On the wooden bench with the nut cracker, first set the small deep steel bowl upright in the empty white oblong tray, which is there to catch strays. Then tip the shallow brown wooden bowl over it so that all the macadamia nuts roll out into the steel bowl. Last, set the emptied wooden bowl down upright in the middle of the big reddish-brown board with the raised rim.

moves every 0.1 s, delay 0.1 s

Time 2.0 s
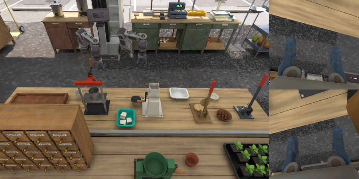C543 R419714550500600500400500500072e380653600 L520709565500600500400500500072e474651601

hold
B500503499
B501510495
B502521491
B503531486
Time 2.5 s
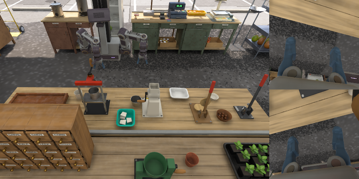C543 R422714550500600500400500501072e384653600 L523710563500600500400500501072e478651600

B504540482
B506548478
B506555476
B507560473
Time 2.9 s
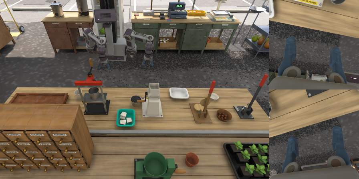C543 R437714548500600500400500508072e402653600 L539709554500600500400500508072e496651594

B507564472
B508566471
B508566470
B508564471
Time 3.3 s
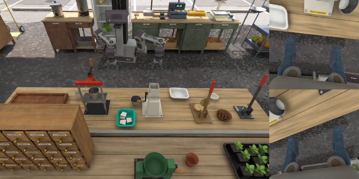C543 R458714543500600500401500517072e427653598 L560709541500600500401500517072e520651584

B507561472
B506556474
B506550477
B505543481
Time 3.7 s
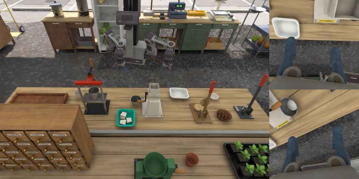C543 R475714538500600500403500525072e449653595 L576709527500600500403500525072e540651573

B504535485
B502526489
B501515493
hold
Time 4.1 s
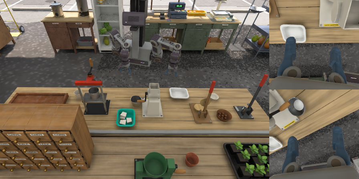C543 R483714534500600500404500528072e459653593 L584709520500600500404500528072e550651567

hold
hold
hold
hold
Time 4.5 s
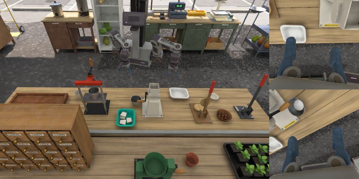C543 R483714535500600500404500528072e459653593 L584709520500600500404500528072e550651567

hold
R506515498500502499462
R512531496499505497500
R513545496498507496500
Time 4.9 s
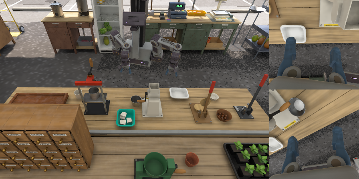C543 R485719534501600500405501530070e458654590 L584709520500600500404500528072e550651567

R510552497498508495500
R508556497498508495500
R508557497498508494500
R509557497497508494500
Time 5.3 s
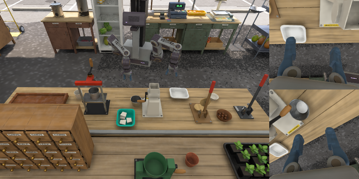C543 R488738532507600498408507540037e452662581 L584709520500600500404500528072e550651567

R509557497497508495500
R510557497497508495500
R511556496497507496500
R510553496497506496500
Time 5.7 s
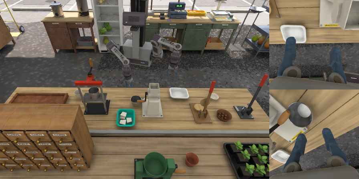C543 R492759531512599494413514548034e450673573 L584709520500600500404500528072e550651567

R509549497497506496500
R506542498498505497500
R503535499498504498500
R502522499
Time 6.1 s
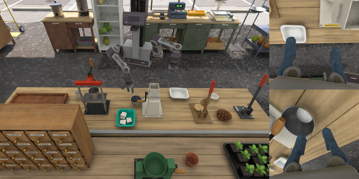C543 R494775530515598491417518553034e451683567 L584709520500600500404500528072e550651567

R501510500499501499500
hold
hold
R502515498
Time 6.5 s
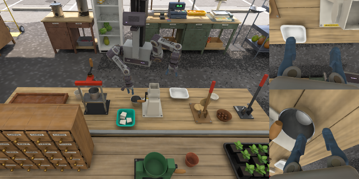C543 R494778530516598490418519554034e451685566 L584709520500600500404500528072e550651567

R503530496
R505538495499500500500
R505537495
R505531496
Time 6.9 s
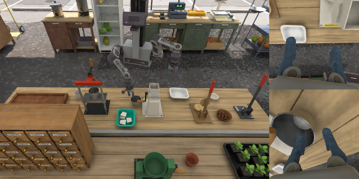C543 R496789529516598490418519554034e454694563 L584709520500600500404500528072e550651567

R504524497
R502514498
hold
hold
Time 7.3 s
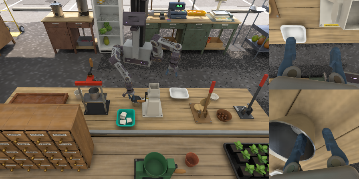C543 R497796528516598489418519554034e457699562 L584709520500600500404500528072e550651567

R500501500500500500466
hold
hold
hold
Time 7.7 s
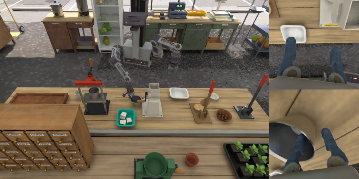C543 R497796528516598489418519554024e457699562 L584709520500600500404500528072e550651567

hold
hold
hold
hold
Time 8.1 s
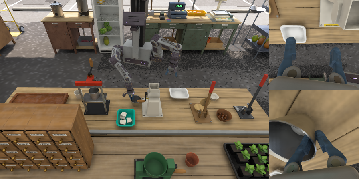C543 R497796528516598489418519554004e457699562 L584709520500600500404500528072e550651567

hold
hold
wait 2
R495495512
R489490525
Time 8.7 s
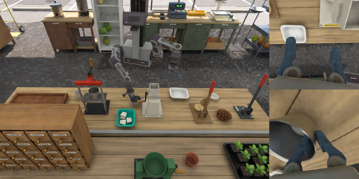C543 R497796528516598489418519554003e456699563 L584709520500600500404500528072e550651567

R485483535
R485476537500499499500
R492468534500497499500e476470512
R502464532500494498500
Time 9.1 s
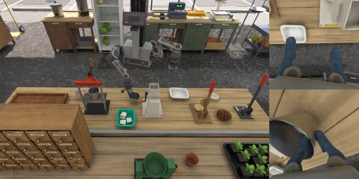C543 R492789540516598488418520553003e447689566 L584709520500600500404500528072e550651567

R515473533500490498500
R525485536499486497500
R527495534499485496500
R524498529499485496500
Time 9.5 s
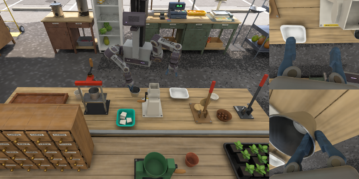C543 R497780553521597490412523542000e447683568 L584709520500600500404500528072e550651567

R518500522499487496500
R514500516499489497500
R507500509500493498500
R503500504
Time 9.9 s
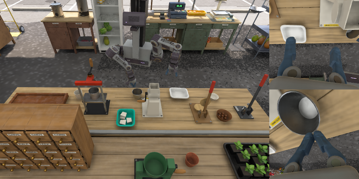C543 R504780560526596492408527527000e449683568 L584709520500600500404500528072e550651567

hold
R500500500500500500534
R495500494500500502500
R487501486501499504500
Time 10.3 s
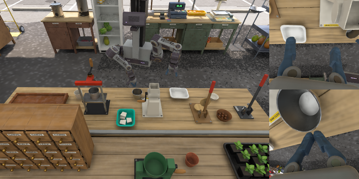C543 R504780560526596493407527526000e449683568 L584709520500600500404500528072e550651567

R481504480502498506500
R479508478502498506500
R486514482501498505500
R495521490
